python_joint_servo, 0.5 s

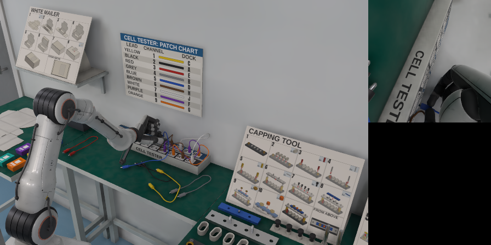R joints 8 24 115 20 -35 -74, 778 -167 68, 55 -73 -40, 80 60 0, 0, tips 22 54 154, 26 79 157, 9 64 89, -14 61 80, -31 59 72. Torso joints 380. Base. Camera -620 -691 983, 83 26 -49, 29 -96 -1
arm.servo_j([0.138, 0.418, 2.003, 0.350, -0.615, -1.285])
arm.gripper.move(0.000)
arm.move_thumb(0.022, 0.054, 0.154)
arm.move_index(0.026, 0.079, 0.157)
arm.move_middle(0.009, 0.064, 0.089)
arm.move_ring(-0.014, 0.061, 0.080)
arm.move_little(-0.031, 0.059, 0.072)
torso.move(0.380)
base.move(0.000, 0.000, 0.000)

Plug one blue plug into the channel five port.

arm.servo_j([0.136, 0.442, 2.013, 0.354, -0.648, -1.268])
arm.move_thumb(0.026, 0.069, 0.147)
arm.move_index(0.029, 0.064, 0.148)
arm.move_ring(-0.014, 0.061, 0.079)
arm.move_little(-0.030, 0.059, 0.072)
